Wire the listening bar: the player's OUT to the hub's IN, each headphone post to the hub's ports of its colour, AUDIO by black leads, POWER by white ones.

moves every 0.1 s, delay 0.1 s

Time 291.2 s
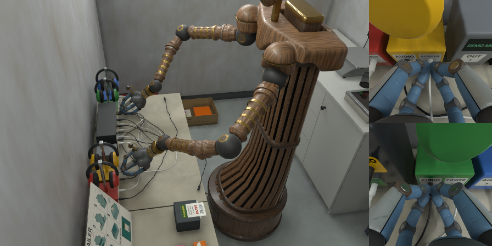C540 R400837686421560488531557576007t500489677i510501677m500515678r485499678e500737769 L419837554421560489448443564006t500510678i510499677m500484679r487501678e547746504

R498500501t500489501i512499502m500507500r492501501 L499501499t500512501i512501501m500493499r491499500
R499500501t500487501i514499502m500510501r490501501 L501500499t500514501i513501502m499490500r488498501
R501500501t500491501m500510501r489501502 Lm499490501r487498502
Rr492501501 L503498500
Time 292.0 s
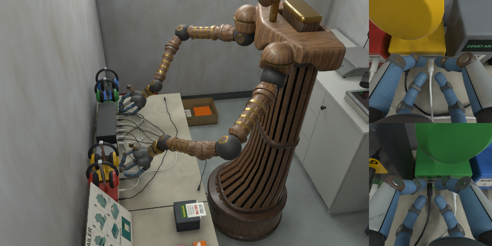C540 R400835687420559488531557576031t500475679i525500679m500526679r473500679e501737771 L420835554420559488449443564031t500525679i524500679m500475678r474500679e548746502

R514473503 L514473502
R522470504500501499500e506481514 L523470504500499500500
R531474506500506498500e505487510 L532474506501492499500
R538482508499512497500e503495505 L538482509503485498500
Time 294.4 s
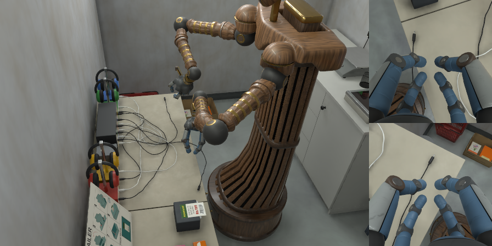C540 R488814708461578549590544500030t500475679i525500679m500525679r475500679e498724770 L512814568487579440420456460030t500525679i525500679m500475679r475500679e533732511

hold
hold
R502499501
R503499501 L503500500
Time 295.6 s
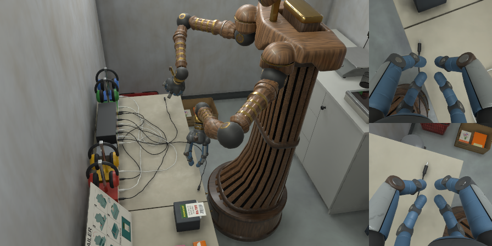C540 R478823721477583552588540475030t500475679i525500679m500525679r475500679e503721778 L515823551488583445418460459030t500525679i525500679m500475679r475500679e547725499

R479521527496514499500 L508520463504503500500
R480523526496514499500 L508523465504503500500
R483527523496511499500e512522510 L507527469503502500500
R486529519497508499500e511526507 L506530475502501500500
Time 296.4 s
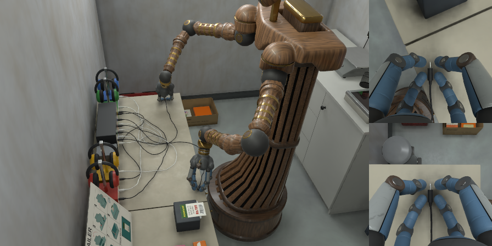C540 R467844737494587549579535450029t500475679i525500679m501524678r477500678e513736786 L519843530487587452415465460030t500525679i525500679m500475678r475500678e570725487

Rm499502501
Rr498501501 Lm500499501
R501501500t500503500i497500500m499499501r501501501 Lt500497500i497500500m500501501r501499501
R501502500t500505500i495500500m499497501r503501501 L501501501t500495500i495500500m500504501r504500501
R501503500t500505500i494500500m499497501r503501501 L500503501t500495500
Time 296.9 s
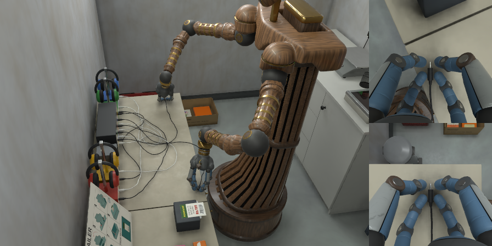C540 R467844737493587549579535450026t500476679i524500679m501522678r478499678e513736786 L519844530487587452415465460027t500524679i524500679m501477679r476500679e570725487

R502504500t500505500i494500500m499497501r503501501 L500504501t500495500i495500500m499505500r504499500
R502505500t500505500i494500500m499500501r500501501 L501504501t500495500i495500500m499504501r504499501
R501505500t500502498i496500497m498498499r502502499 L501503501t500499499i497500498m498501499r501498499
R501504500t500501498 Lt500499499i497500498m497501499r501498499
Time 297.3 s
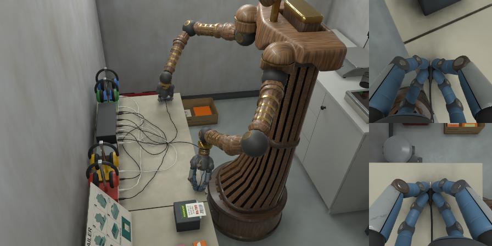C540 R467845736493587549579535450014t500483679i517500679m503517677r483497677e512736786 L519845530487587452415465460014t500517679i518500679m503484678r484503678e569726487

L501502500t500500499
hold
R502499501 L501498500m497500500
R501497501500499500500 L500496501500501500500r500497500
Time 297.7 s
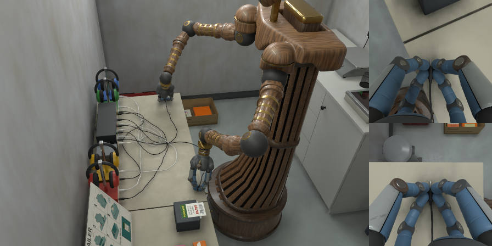C540 R467845736493587549579535450013t500483677i515500676m504516676r485497676e512737785 L519845530487587452415465460013t500517678i516500677m503484677r484503677e569727487

R497497498500494500500 L496496503500506500500
R493497494500489500500 L492497504499511500500
R490497492500486500500 L488498505500513500500
R487497490500486500500 L485497507500513500500
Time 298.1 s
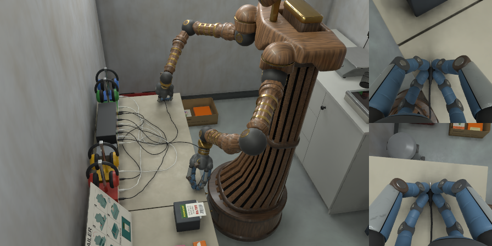C540 R464844735488587548584535459015t500483677i516500676m501518678r482499678e511735785 L516844532482586453411465470015t500517678i516500677m502483678r482502678e568724488

R486497490500487500500 L480493509500512500500
R485496491500488501500 L475489511500512501500
R485495492499489501500 L472486511500511501500
R486495491499489500500 L472486511500510500500
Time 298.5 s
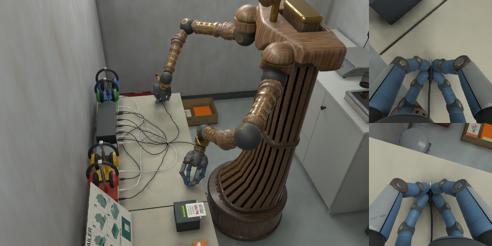C540 R457843730478587545591535476015t500483677i516500676m501518678r482499678e509731783 L506841536473586458407465487015t500517678i516500677m502483678r482502678e562719490

R486495491500489500500 L473487512500511500500
R486496490500489500500 L473488512500511500500
R486496490500489501500 L472488512501511500500
R486496490499489501500 L473489512501510500500
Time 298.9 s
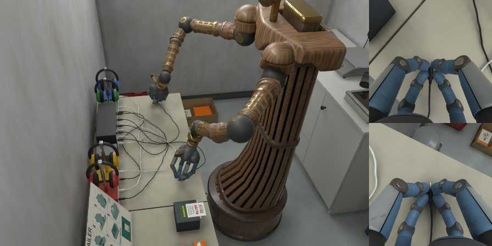C540 R450841726472587541593535491015t500483677i516500676m501518678r482499678e506728781 L493835542467587462406465502015t500517678i516500677m502483678r482502678e555713493

R487496489499489500500 L473490513500510501500
R488496488500489500500 L472492514500511501500
R489497487500489501500 L472493514500511500500
R489497487500489501500 L473494514500510500500
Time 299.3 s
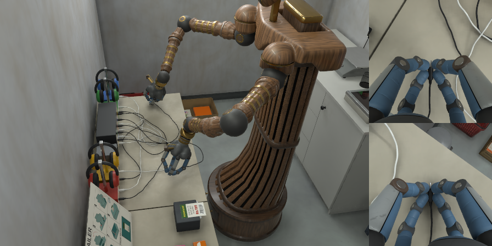C540 R443840721465587535594535507015t500483677i516500676m501518678r482499678e504725779 L480832548461587468408465517015t500517678i516500677m502483678r482502678e549708497

R489497486500489500500 L473496516501511501500
R490497485499489500500 L473498517501511501500
R491498485499489500500 L473500517500511500500
R492498485499489500500 L474501517500510500500
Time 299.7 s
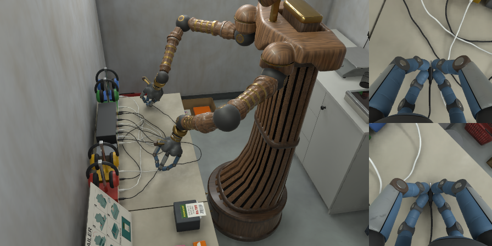C540 R438839714460587529591535523015t500483677i516500676m501518678r482499678e502723776 L468831555457587475412465531015t500517678i516500677m502483678r482502678e542705502

R491499485500489501500 L474503518501510501500
R491499485500489501500 L475505518501511501500
R491499484500489500500 L475506517500511500500
R491498484499489500500 L475507518500511500500
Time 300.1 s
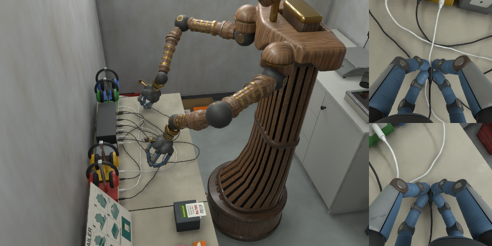C540 R433839707455587522586535538015t500483677i516500676m501518678r482499678e500722773 L456833563454587482418465545015t500517678i516500677m502483678r482502678e536706507

R491499485499489500500 L475508518500511501500
R490500486500488501500 L476508517500510501500
R488501488500488501500 L475509516500510501500
R487502492499489500500 L474509514501511500500
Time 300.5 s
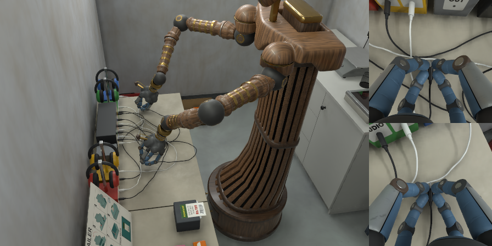C540 R429839701453587515579535550015t500483677i516500676m501518678r482499678e498721771 L446836570452587489425465556015t500517678i516500677m502483678r482502678e528708514

R485503498499489500500 L473509508501511500500
R485504503500490500500 L474507502500510501500
R490505503500494500500 L482506500500506501500
R495504501 L492505499
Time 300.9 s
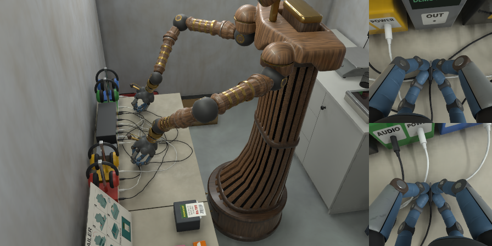C540 R421841700451587506569535563015t500483677i516500676m501518678r482499678e498719770 L432841575450587497436465568015t500517678i516500677m502483678r482502678e523710520

R499502500
L502500500
hold
hold
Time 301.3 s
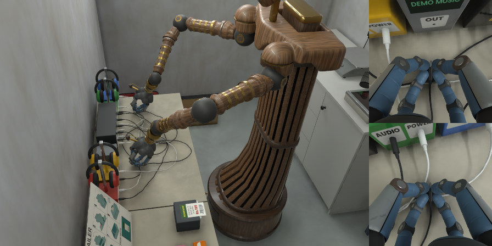C540 R420843700451587506569535564015t500483677i516500676m501518678r482499678e498720770 L431842575450587498436465568015t500517678i516500677m502483678r482502678e522711521

hold
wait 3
Rt500499500m499499499r501501499 L499500500t500501500i501500500
R501500500t500496501i504500501m499503500r497501500 L498500500t500504500i504500500m498497500r498498500
Rt500492502i509500502m499507501r493501501 L499500500t500508501i509500501m498492501r493498501
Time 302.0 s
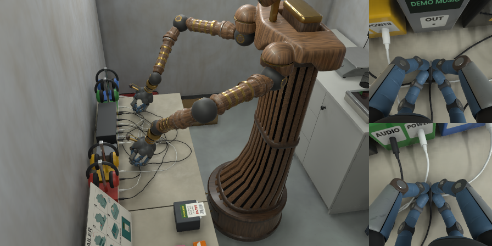C540 R420843700451587506569535563015t500483677i516500676m501518678r482499678e498720770 L431842575450587498436465568015t500517678i516500677m502483678r482502678e522711521

R500499500t500491501i510500502m499508501r492501501 L499499500t500508501i510500502m498491501r492499501
R501496500500500502500t500494501i508500502 L500497500500500501500r493500501
R503495500500499504500 L503495499500500503500r496500501
R512495499501499508500 L514495500499497508500
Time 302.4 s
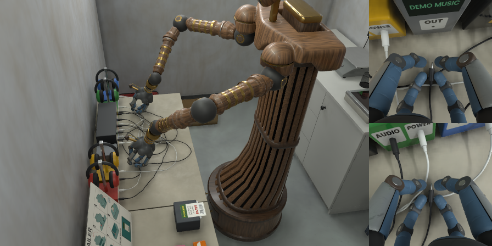C540 R420843700451587506569535563030t500475678i524500678m500525678r476499678e498720770 L430842575450587498436465568030t500525679i524500678m500476678r476500678e522711522

R520496498501499512500 L523496502499495513500
R519498497501499515500 L521498502499493515500
R512500499501499514500 L513500501498493514500
R506502499501499509500 L505501501499496509500
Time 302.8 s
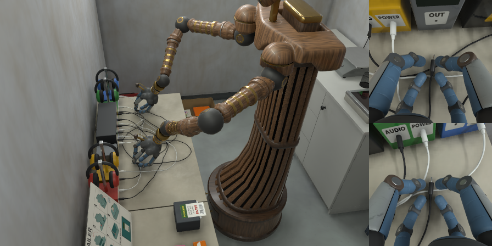C540 R426840699437577506561545565033t500473679i526500679m500527679r474500679e502726775 L437840575437577493438455565033t500526679i526500679m500473679r473500679e530722513

hold
hold
R501499500
hold
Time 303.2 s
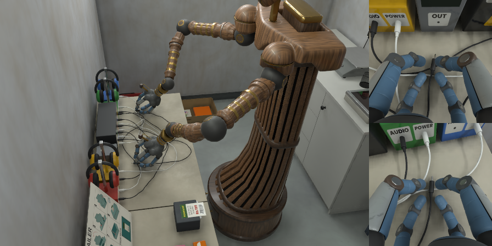C540 R427841699431572506557549566033t500473679i526500679m500527679r474500679e503730776 L437841575432572490439451563033t500526679i526500679m500473679r473500679e532728511

L502499500
L502499500
R501498500
L501499500
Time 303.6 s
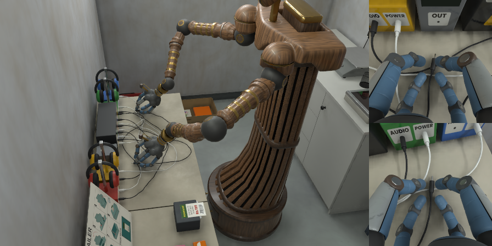C540 R427841699431572506557549566033t500473679i526500679m500527679r474500679e503730776 L438841575432572490439451563033t500526679i526500679m500473679r473500679e532728511

hold
hold
R497503500500504500500t500505500i495500500m500496500r504500500 L497500502500505501500t500495500i495500500m500505500r506500500
R494506500500508500500 L494502503499510501500
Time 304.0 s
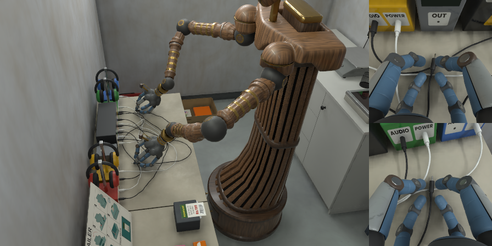C540 R427841699431572506557549566033t500474679i526500679m500527679r474500679e503730776 L437841575431572491440451563033t500526679i526500679m500473679r473500679e532728511

R497507499t500505500i494500500m500496500r504500500 L496506501499508501500t500495500i494500500r506500500
R501505499t500505500i494500500m500495500r505500500 L500508501t500495500i494500500m500505500r506500500
R502503500t500505500i494500500m500496500 L503506501t500495500i494500500m500505500r506500500
R503503500t500505500i494500500m499496501r504501501 L503503500t500495500i494500499m499505500r506499499
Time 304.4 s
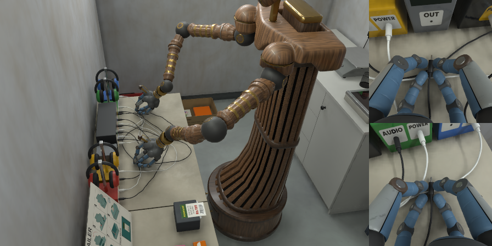C540 R425844699432572511562549562020t500480679i520500679m501520678r480499678e502734773 L436843576430571497447451569020t500519679i520500679m501479679r481501679e532728511

R503503500t500505500i494500500m499496501r504501501 L502503500t500495500i494500499m498505500r506498499
R502503500t500505500i495500500m498496501r504502501 L502503500t500495500i495500500m498506500r505498500
R502503500i496500499m498496500r504502500 L502503500m497505500
Rt500502499i496500498m498498499r502502499 Lt500497499i496500498m496505498r504498498
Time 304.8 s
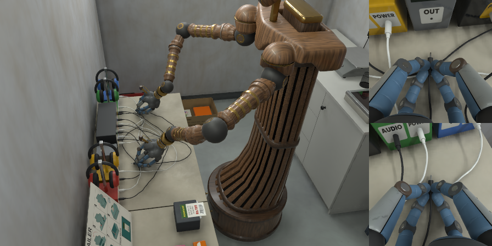C540 R426844699432572511561549562008t500486679i514500680m502514679r486498679e502734773 L437844576430571497447451569009t500513679i514500679m504484679r486502680e533729511

Rt500506497i489500495m498492496r508502496 Lt500493497i491500495m496510495r510498495
R501500500t500501499i499500499m497498500r502503500 L501500501t500499499i499500499m495504499r502497499
R501495500t500503498i495500497m497497498r504503498 L501494501
R501488501500499500500t500507496i490501494m498491495r509503495 L502487501500499500500m494503499r502497499
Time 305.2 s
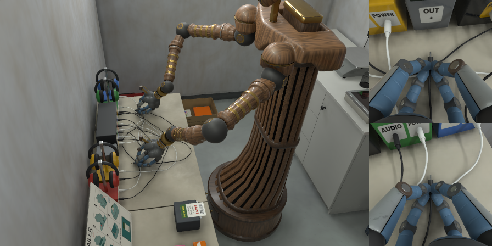C540 R426844699432572511562549562007t500487679i512499679m502514679r486498679e502735773 L437844576430571497447451569007t500512679i512500678m503486679r487502679e533730511

R500478506500493501500t500510494i485500491m498486491r515502491 L505479504500497500500t500499500m495505498r503497499
R499473511500487501500t500510495m498485492 L509474507501495500500i499500500
R500482509500490500500 L507481506500496500500m496506498r505496498
R501493504i487499492 Lm496506497
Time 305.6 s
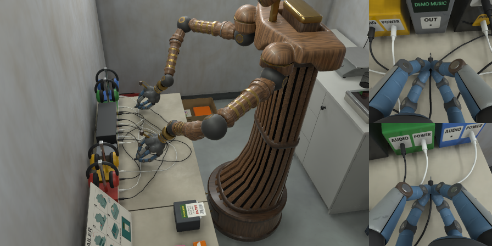C540 R425837701430572504555549568003t500490677i510501678m503512678r488498678e504726778 L438837578430572494444451566008t500513679i513500679m501486680r485501680e532724511

Rt500506496i489499493m497488493r512502493 Lm496507497r506496497
Rt500505497i491499495m498491495r509502495 Lm496507496r507496496
hold
Lm496508496r507495496
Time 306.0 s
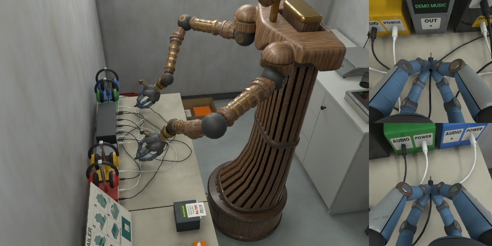C540 R425836702431572502553549569003t500490678i510501678m502513678r487498678e505724780 L439835578431572493443451566007t500513679i513500679m501486680r486501680e532723511

R501497502500499501500 L502496501m496508496r508495496
R495491515500497503500 L499488502500499503500m495508495r508495495
R488485529499495505500 L495480504500498505500m495509495r509495495
R484482536499494506500m498490494r511502494 L489482504499498506500r509494495
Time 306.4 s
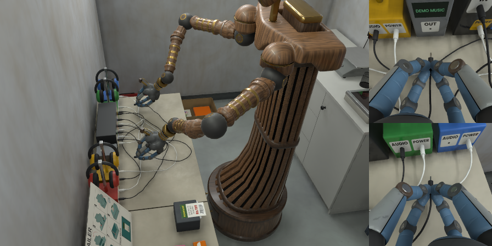C540 R424834704429571501550550570004t500490678i510501678m502513678r487498678e507722782 L438833579429571493443450566007t500513679i513500679m501486680r486501680e532723511

R481485535499494506500 L483489503499499506500m495509495
R475495528499494506500m498491495r510502495 L481502500499499506500r510494495
R470506518499494506500 L481513497499498507500m495510495
R469517506500495506500i490499495m498490495r511502494 L482519496499498506500m495510494
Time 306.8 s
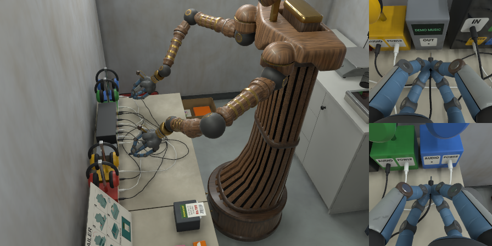C540 R415828719424564493540555574003t500490678i510501678m502513678r487498679e515719791 L431829580424564490446446565007t500513679i513500679m501486680r486501680e530725513

R472522497500495505500t500507497i489499494m498488494r512502493 L484518496499499505500r511493494e498528508
R484516495t500508496i488499493m498487493r514502492 L492511497m495511494
L499503499500500502500m494511494r512493494
Rt500507496i489499494m498489493r512502493
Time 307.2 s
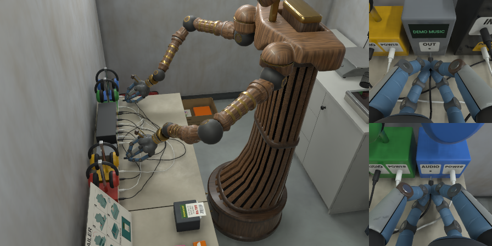C540 R403837720421560488531557576003t500490678i510501678m502513678r487498679e514729789 L424836578420559488449443565007t500513679i513500679m501486680r486501680e529735515

R503498499500500501500t500503498i494499497m498493496r507502496 Lm494512493r512492493
Ri495499498m498494497r507502497
Rr506502497 L501500499r512492493
Rt500503499 Lm493513493r512492493
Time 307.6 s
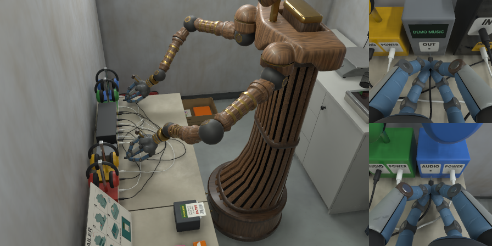C540 R404836720420559488531557576004t500489678i510502678m502513679r486498679e515730790 L425836579420558488449443564006t500513679i513500679m501487679r487501680e530736515

Rt500499501i502498501m498498501r502502500
R501498499i502498500m497498500r503503499 L501499499m493513492r513492492
Rr504503499 L500499499r513491492
R501499499r505504498 Lm492514492
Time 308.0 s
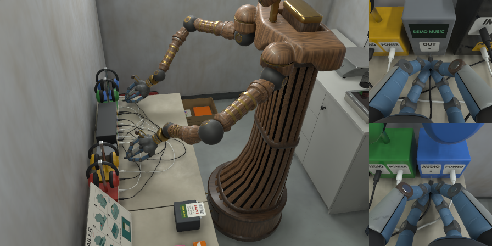C540 R403836720420559488531557576006t500488679i512501679m501514680r485498680e515730790 L424836578420558488449443564006t500513679i513500679m501487679r487501679e530736515

Rm497496499r506504498
R501499499m497496498r506504497 Lm492514492r514491492
Rm497495498r507504497
Rm497495497 Lm491515492
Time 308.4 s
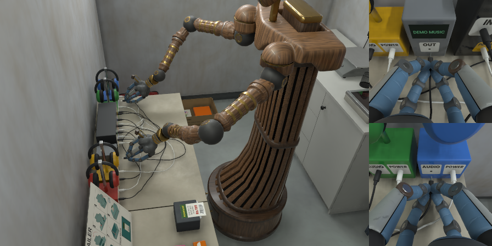C540 R403836719420559488531557576007t500488679i513500679m501514681r485499681e514730789 L424836578420558488449443564006t500513679i513500679m501487679r487501679e530736515

Rm496494497r508504496 Lm491515491r514490491
R498498499i499500500m496494496 L498499498501500498500r515490491
R492498497m496493496r509504495 L494500496501500495500m491515491
R491499497r509505495 L492500497501500494500m491516491
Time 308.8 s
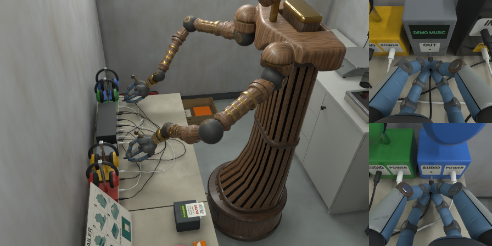C540 R402836719420559488531557576006t500488679i513500679m501514680r486499681e514730789 L423836578421560488448444564006t500513679i513500679m501487679r487501679e529735516

R493502499m496493496r509505495 L495500498
R497502499m495492495r510505494 L497500499r516489491
R499500499 L498503499m490516490r516489490
R499498499 L498503499
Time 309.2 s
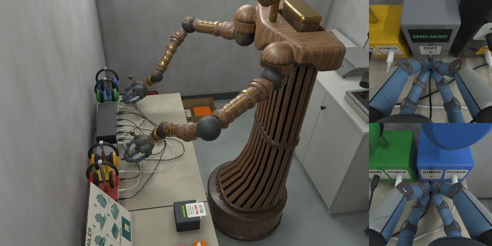C540 R399837719420559488531557576006t500488679i513500679m501514679r486499680e512730787 L421837577424563489445446564006t500513679i513500679m501487680r487501680e527732517

R499497499m495491496r511506494 L499501499
R499497499 L499499499m490517490
R499498500m494490495r511506493 L498497499r517489490
R498499500r512506493 L497497499m489517489r517488489
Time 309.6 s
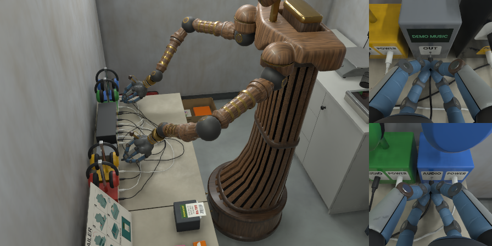C540 R399837718420559488531557576006t500488679i513500679m501514680r486499680e512730787 L420837577424564489445446564006t500513679i513500679m501487679r487501679e527733518

L497498498
Rm494490495r513506493 L497499498
Rm494489494 L497499498r518489489
Rr514507492 Lm490518489
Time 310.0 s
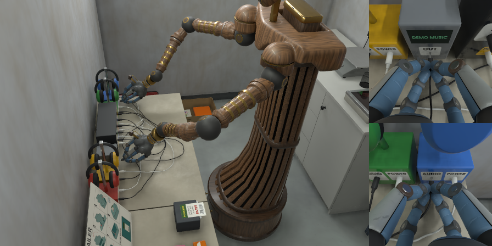C540 R399837718420559488531557576006t500488679i513500679m501514680r486499680e511730786 L420837577424564489445446564007t500513679i513500679m500486679r487500679e527732518

Lm490519489
Rm494488494 Lm490519488r519489488
R499499500r515507492 L498498498
R498499501 L499498498m490520488
R497499502m493487493r516508491 L499497498r520489488
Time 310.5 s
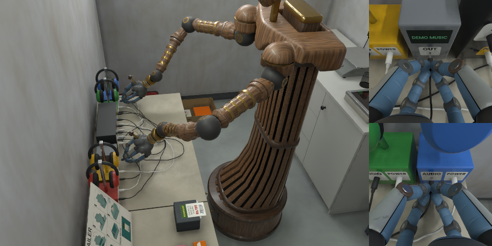C540 R399837718420559488531557576006t500488679i513500679m501513680r486499680e511730786 L420837577424564489445446564006t500513679i513500679m500487679r487500679e527732518

R496498501 L499497498m489520488
R495498500 L499496498
R494498499r517508490 L498497498m489521487r520489487
R494498499m493486492
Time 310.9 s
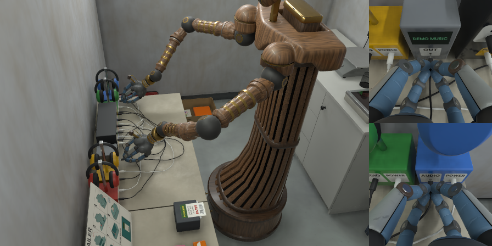C540 R397837719420559488531557576006t500488679i513500679m501513680r486499680e511730786 L420836577424564489445446564006t500513679i513500679m500487679r487500680e527731518

R492498499 L497500499r521489487
R491499499r518508490
R490499499m493485491 L496501498
R489498499r519507489 Lm489522486r521488486
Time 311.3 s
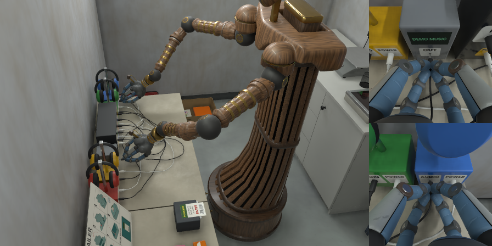C540 R397837719421560488531557576007t500488679i513501679m501514680r486500680e510729785 L420836577424564489445446564006t500513679i513500679m500487679r487500679e526731518

R487498499m492484491
R490499499m492483491 Lr522488486
Rr520507489
R490499500
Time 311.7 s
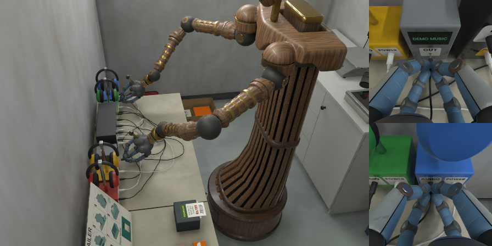C540 R395836719421560488531557576007t500488679i513501679m501514680r486500680e509728784 L420836577424564489445446564006t500513679i513500679m500487679r487500679e526732518

Rm492482490 Lm489523486
Rr521507488 Lr522488486
Rm492481490 L498500498m489523485r523488485
Rr522506487 L502500499
Rm492480489 L504500499
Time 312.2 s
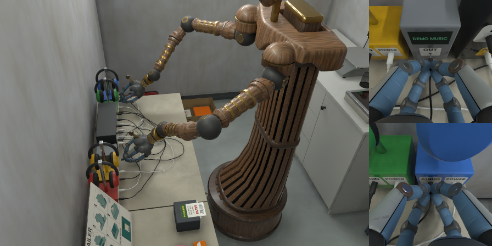C540 R395836719421560488531557576007t500488679i513501679m500514680r486500680e509728784 L420836577424564489445446564006t500513679i513500679m500487679r487500679e526732518

L505500500m488523485
Rr523507487 L504500500r523488485
Rm492480489 L503500500
Rr523507486
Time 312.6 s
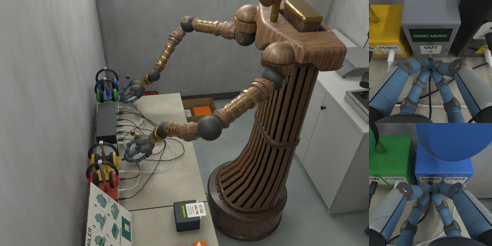C540 R395836719421560488532557576006t500488679i513501679m500514679r486500680e509728784 L421836577423563489446446564005t500513679i513500679m501488679r488501679e527732517

Rm492479488r524507486 Lm487523485r523487485
Lm487524484
Rm491479488
Rr525507485
L499501500
Rm491478487
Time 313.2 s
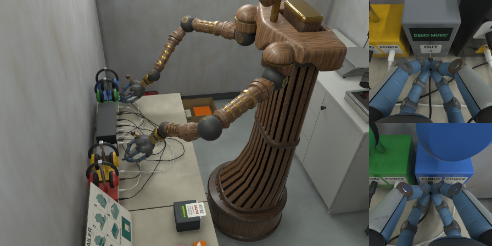C540 R395836719421560488532557576006t500488680i513500679m500513680r486500680e509728784 L422836577423563489446446564005t500513679i513500679m501488679r488501679e527732517

hold
Rr526507484 Lr524487484
Lr524486484
Rm491477487 Lm486524484
L499497499m486524483
Rm491477486r527508483 L498496499
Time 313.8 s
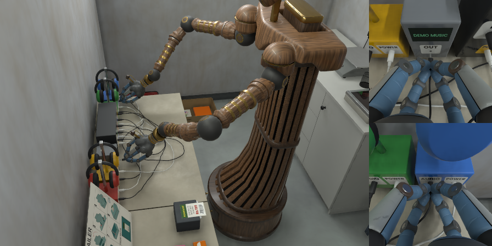C540 R395836719421560488532557576006t500488680i513500679m500513679r486499680e509728784 L421837577423563489446446564005t500513679i513500679m501488679r488501679e527732517

L497499499
L497503499
Rr528508483 L497503499
Rr528509482 L498500499r521487485
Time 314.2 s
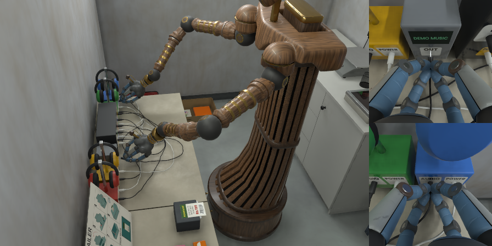C540 R396837719421560488532557576005t500488680i513500679m501513679r486499680e509728784 L420837577424563489445446564004t500513679i513500679m499489678r490500678e527732518

Rm490477485 L498498499
Rr528509482 L498497499m488521485
L498498499
L498500499
